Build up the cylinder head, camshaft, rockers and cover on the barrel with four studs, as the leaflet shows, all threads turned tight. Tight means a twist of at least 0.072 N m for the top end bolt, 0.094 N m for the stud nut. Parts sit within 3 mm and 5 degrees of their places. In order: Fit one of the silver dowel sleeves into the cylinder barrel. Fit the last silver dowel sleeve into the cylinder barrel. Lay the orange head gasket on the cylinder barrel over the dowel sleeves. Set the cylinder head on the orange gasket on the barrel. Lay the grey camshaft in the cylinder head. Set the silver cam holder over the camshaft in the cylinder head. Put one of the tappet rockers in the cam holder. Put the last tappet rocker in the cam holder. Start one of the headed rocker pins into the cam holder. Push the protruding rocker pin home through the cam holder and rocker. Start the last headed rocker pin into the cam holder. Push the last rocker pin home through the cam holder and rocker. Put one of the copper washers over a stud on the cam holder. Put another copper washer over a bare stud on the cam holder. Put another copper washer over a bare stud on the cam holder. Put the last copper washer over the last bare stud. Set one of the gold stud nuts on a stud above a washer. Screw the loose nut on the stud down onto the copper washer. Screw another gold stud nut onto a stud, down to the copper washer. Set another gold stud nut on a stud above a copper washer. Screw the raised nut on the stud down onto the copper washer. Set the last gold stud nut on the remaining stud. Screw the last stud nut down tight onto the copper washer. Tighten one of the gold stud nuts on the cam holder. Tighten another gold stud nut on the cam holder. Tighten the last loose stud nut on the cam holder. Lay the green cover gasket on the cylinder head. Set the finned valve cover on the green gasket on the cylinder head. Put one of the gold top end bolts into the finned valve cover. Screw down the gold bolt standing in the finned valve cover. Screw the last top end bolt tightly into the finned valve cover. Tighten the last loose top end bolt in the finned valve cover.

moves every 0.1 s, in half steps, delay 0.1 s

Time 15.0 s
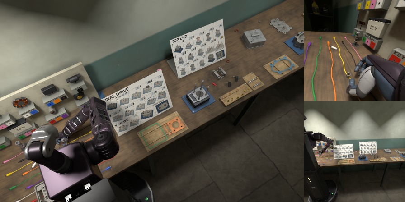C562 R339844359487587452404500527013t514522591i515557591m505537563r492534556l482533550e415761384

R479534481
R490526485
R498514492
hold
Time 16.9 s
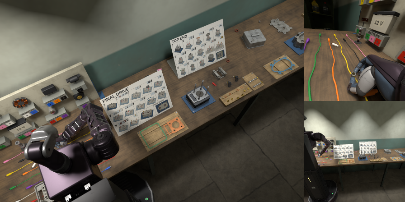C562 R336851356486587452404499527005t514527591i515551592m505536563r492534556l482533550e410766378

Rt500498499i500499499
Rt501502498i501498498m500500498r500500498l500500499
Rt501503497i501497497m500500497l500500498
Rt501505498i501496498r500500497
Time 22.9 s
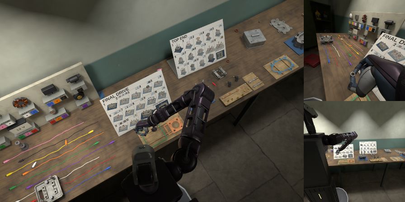C562 R472807362480586454408500539003t514527590i515547592m505538553r491536547l482535543e549723377

B503491500
B506481500
B510470500
B512461500
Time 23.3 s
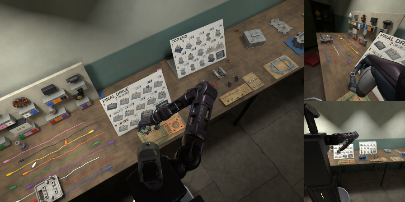C562 R474806364481587454408501539003t514527590i515547592m505538553r491536547l482535543e553723381

Rt502507498i502493495 B514453500
B516449500
B517446500
B517444500
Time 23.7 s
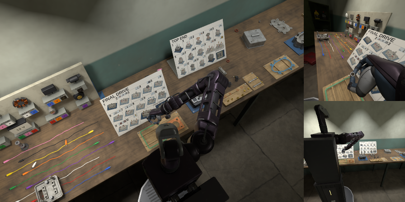C562 R490807381480587454408500539003t515527591i516547592m505538553r491536547l482535543e567723396

B517445500
Rt499504498i499497500 B517448500
Rt499504498i500497500 B515452500
Rt498503501i499500503m500499510r501498509l501498507 B495516500
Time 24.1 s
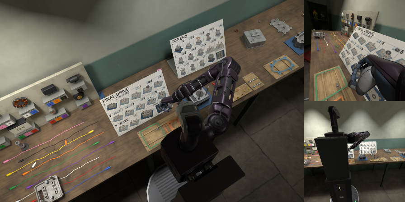C562 R507807400480586454408500539000t516532589i517542589m505538553r491536547l482535543e584723415

Rt499503501
Rt500504501
Rt500502499i500498499r500500502l500500502
Rt501505497i501495497m500500499r500500499l500500499
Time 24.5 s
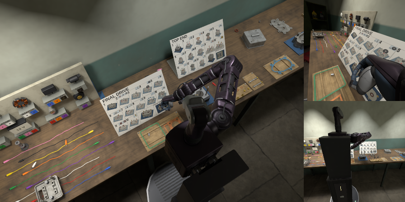C562 R502806396481587454408501539000t514534591i516543592m506536562r492534555l483533549e581725412

Rt501507495i501492495m500500497r500500497l500500498
hold
Ri501493496m500500497r500500497l501500498
Ri499495496m500500497l501500498
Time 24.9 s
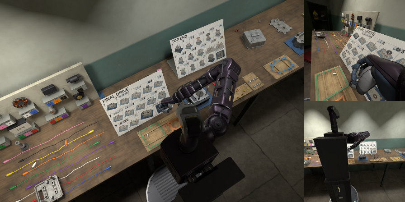C562 R505807398480586453408499539000t514534590i518541591m506536560r492534553l482533548e581723411

Rt501506496r500500498
R502500499m500500497r500500498l500500498 B500500500
R507500505t502505497i501495497r499500498l500500498
Rm500500497r499500498
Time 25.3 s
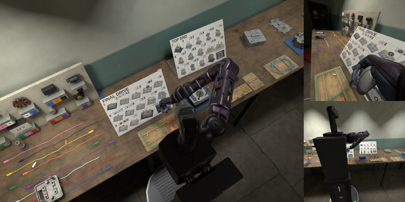C562 R503807396481587454408500539000t514534590i517542591m506537557r492534551l483533546e581723412

Rt501505497r500501498l500501499
R495500496i499497497m500501498r500501498l500501499
Rt501504497i499498498
Rt500499502i497504505m500500501
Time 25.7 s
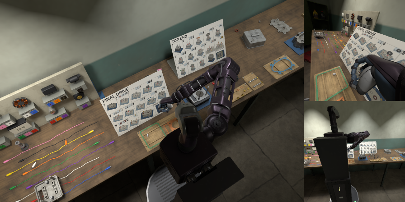C562 R504807397481587454408500539000t514534590i519541590m506537554r492534548l482534544e581723412

Rt499483513i496518515m500499503r500500502l500500501
Rt497465515i496539515m500500505r500498502l500500502
Rt498458509i498542507m500501506r500500504l500499502
Rt500469501i498528499m500500505r500500503l500499505
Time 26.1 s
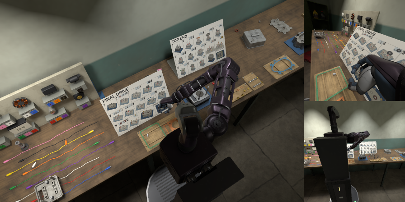C562 R504807397481587454408500539016t513520602i516560605m506537556r492534549l482534545e581723412

Rt500485498i498512497m500500504r500500503
Rt500494499i498505498
Rr500500502
hold
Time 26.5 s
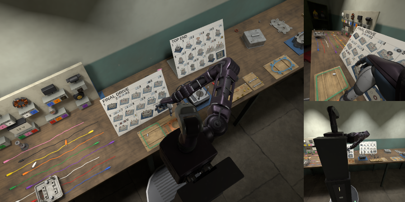C562 R504807397481587454408500539061t512489603i514588604m506537562r492533553l482533549e581723412

Rr500500502
Rt500501500i499499500
Rr500500501
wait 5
R480520483513490498500t500514501i500486502
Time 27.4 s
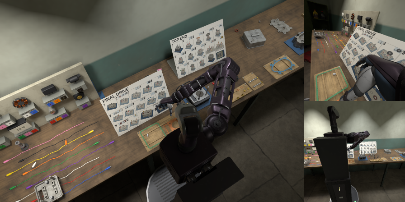C562 R504807397481587454408500539061t512490603i512589603m506537562r492533555l482533550e581723412

R464538469526480498500t500517502i500481502
R457544464532478497500t500516501i500483501
R457546464532478497500t500513500i500487500
R457546464532476497500t500512500i500488500
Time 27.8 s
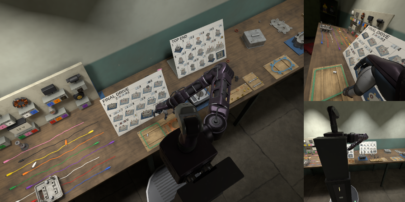C562 R497815391488594468403496525035t512506605i512570605m506537562r492533555l482533550e577733412

R457546464531476495500t500512500i500488500
R459546463529478496500t500510500i500490500
R459546463530478498500t500509500i500495500
R459546463532476497500t501504499i501494499e431542493
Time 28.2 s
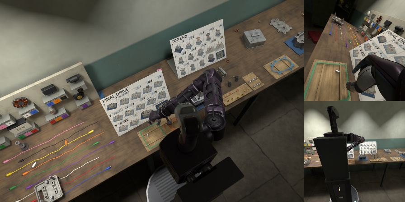C562 R488825384495599489400495507016t512519605i512557605m506537562r492533555l482533550e566745413

R459548463532476497500t502522492i504476491m500500498r500501498l500500499e425538489
R459548465532476497500t501507498i501493498m500499500r500501500l501500500
R461544464529478496500t502521492i503482492m500500498r500500498l500500499
R477526476517488498500t499491503i498513504m500500501r500500501l500500501
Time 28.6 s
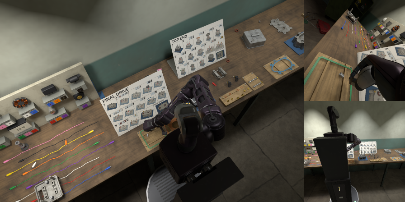C562 R479836378497599512401499488000t513532601i515543602m506537561r492534554l482533549e550754410

R493508490506496499500i498512504l500500501
hold
Ri498505501
R499502498t500496501i499504500
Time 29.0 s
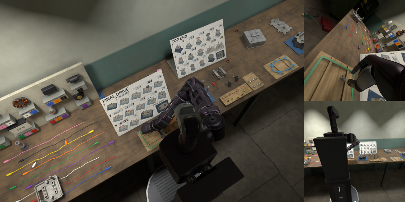C562 R477838376497598517401500484009t512525604i514554605m506537562r492534555l482533550e545757408

R499516494i499503500
R502532490500502500500
R503534492
R503526496
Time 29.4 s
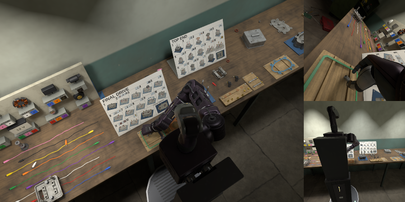C562 R478843375498598517401500485013t512522605i513557605m506537562r492534555l482533550e545760407

R500520500
R498516501
R497510499
R497504499
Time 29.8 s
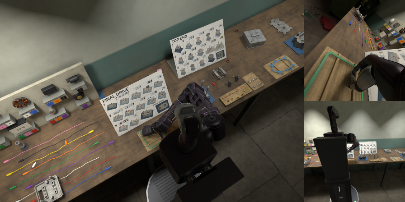C562 R478847375497598517401500485013t512522605i513557605m506537562r492534555l482533550e545764405

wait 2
Rt500506500i500496500
hold
Rt500507500i500495500
Rt500506500i500495500
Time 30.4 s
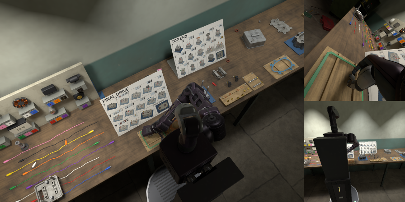C562 R478847375497598517401500485009t512524605i513554605m506537562r492534555l482533550e545764405

Rt500506499i500495500
Rt501507499i501495500
Rt501503499i500498499
Rt501507498i501495498l500500499
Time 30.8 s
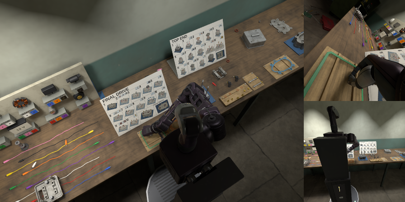C562 R478847375497598517401500485003t512528605i513550606m506537562r492534555l482533550e545764405

Rt501511497i501491497m500500497r500500497l500500498
Rl501500498
Rt501509497l501500498
Rm500500497r500500498l501500498
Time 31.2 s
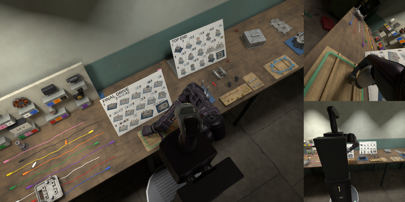C562 R478847375497598517401500485002t512530605i513550605m506537560r492534553l482533548e545764405

Rr500500498
hold
Rm500500497r500500498l500500498
R502496499
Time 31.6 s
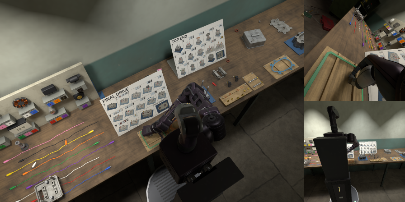C562 R478847375497598517401500485002t512529604i513550606m506537557r492534551l483533546e545764405

R506484499
R517480498500498500500i502491497m500500498r499501498l500501498
R533488499500494500500
R540498500500494500500e529490508
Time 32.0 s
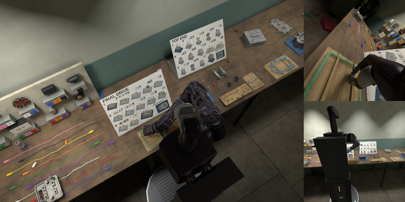C562 R481844375497599517401500484002t512530604i513550606m506537554r492534549l482534544e547763406

R538504501500494500500
R527510500m500501499r500501499l500501499
R513516498
R504514498500498500500
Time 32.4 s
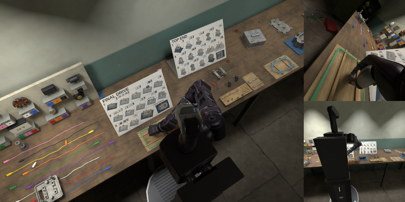C562 R488846376496599517402500481002t512529604i514550606m506538553r491535548l482534543e554762407

hold
R499502498
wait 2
Rt501505499i500496499
Rt500501500i500499500
Rt500498500i500502500
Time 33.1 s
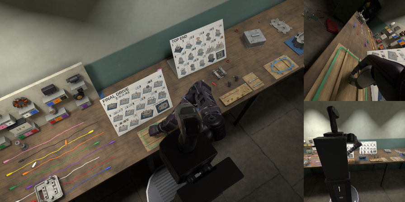C562 R488847375496599517402499480002t512529604i514549605m506538553r491536547l482535543e554763406

Rt500496500i500505500
Rt501492500i500510500m500500502r500500501l500500501
Rt501491500i499511500m500500505r500499504l500498504
Rt501492499i498510499r500499503l500499503
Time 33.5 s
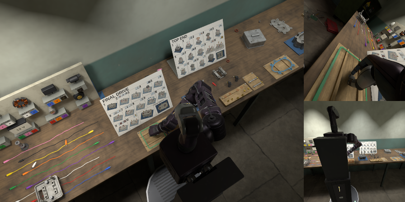C562 R488847375496599517402499480008t512525605i514553605m506538553r491536547l482535543e554763406

Rt501494499m499500505r500499505l501498503
Ri499500500m499499504r500499504l501499504
Rt500501500i500497501m500499504r500499504
Rt500503501m500499503r500500502
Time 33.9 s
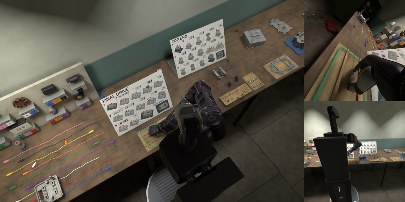C562 R488847375496599517402500480021t513517604i512562605m505538559r492534553l482533547e554763406

Rr500500502
Ri501497500r500500501
Rt501510498i502489498
Rt500501500i500499500l500500501
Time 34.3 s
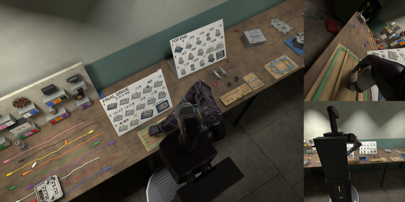C562 R488847375496599517402500480017t513519605i513559606m505537562r492534555l482532549e554763406

hold
hold
Rt499497500i499503500
R500492500t500497500i500502500
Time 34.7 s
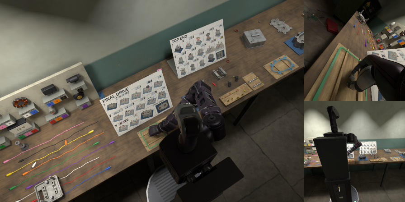C562 R488847375496599517402500480013t513522604i513557605m505537562r492534556l482532550e554763406

R500478500i500501500
R499458498t500499500
R498436496
R498442496t500501500
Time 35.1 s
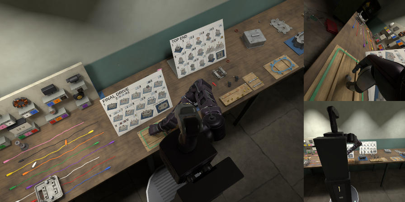C562 R488842376496599517402499480016t513519604i513559605m505537562r492534556l482532550e555760408

R499472498
hold
hold
hold
Rt500497501i500504501
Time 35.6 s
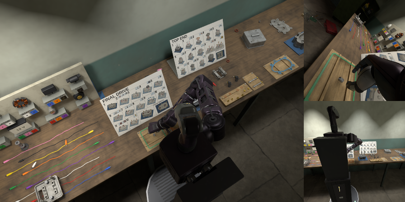C562 R488835376496599517402500480016t513520604i513559605m505537562r492534556l482532550e555755410

Rt500488502i499514502
Rt500477501i500524500
Rt500474498i500525497
Rt500480497
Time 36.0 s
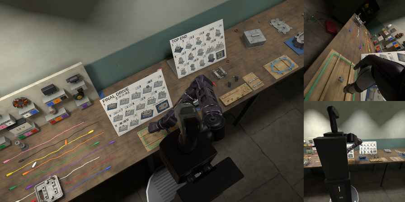C562 R488835376496599517402500480041t513504606i512577607m505537562r492534556l482532550e555755410

R499498498
hold
hold
hold
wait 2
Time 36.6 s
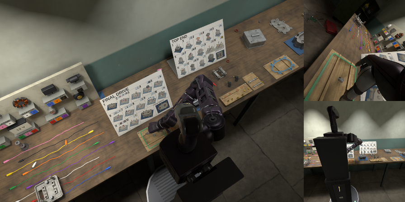C562 R488835376496599517402500480061t513489603i513587604m505537562r492534556l482532550e555755410

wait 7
R504510494517498503500t500508500i500493500e496518493
R507520487535496507500t500513497i500488494
R508522485540496509500t500516490i500488492e514560470
R509520487541496510500t500514487i500489487e518562464
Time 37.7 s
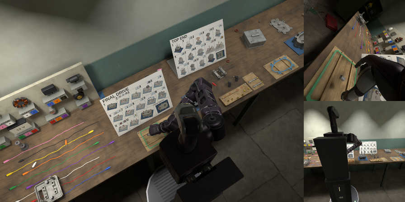C562 R489837375492594532403500478045t513499602i513577602m505537562r492534556l482532550e555759408

R510522488539496511500t501511490i501490491e517558462
R509524487539496509500t501511495i501490495e522562455
R509522487540496509500t501510498i501490499e530564449
R510522488538496508500t500505499i500495500e532558448
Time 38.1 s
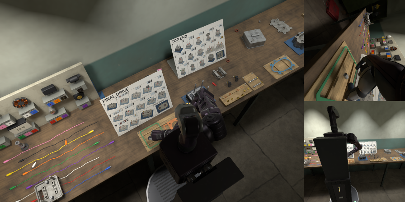C562 R491842373485580558403500475024t514514591i514564592m505537562r492534556l482532550e559772400

R505514493523496506500i501495500e521534467
Ri501496500e509512487
hold
Rt501503500
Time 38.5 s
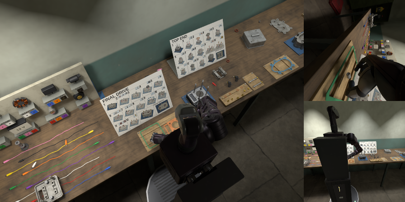C562 R492844372481570568404500473017t513518590i515558592m505537562r492534556l482532550e563780392

R497502499t501502500
R487516509500498500500t501506498i501493497m500500499r500500499l500501499
R477528521500494500500t500502500i499500500m500500501r500501500
R479528524r500501500
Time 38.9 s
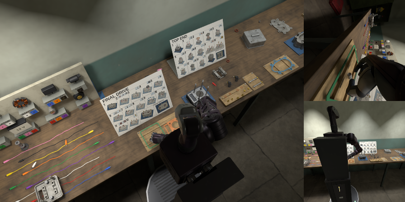C562 R490846374480570568404500472011t514522589i515553590m505537562r492534555l482533550e563780392

R488522520i499504501m500500501r500500501l500500501
hold
R498502501
hold
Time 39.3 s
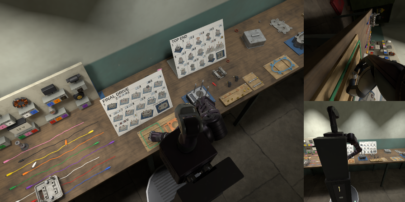C562 R488850377479571568405500470013t514522590i514557591m505537563r492534556l482533550e561780392

hold
Rt500505500i500495500
hold
Ri501495500
Ri501495500
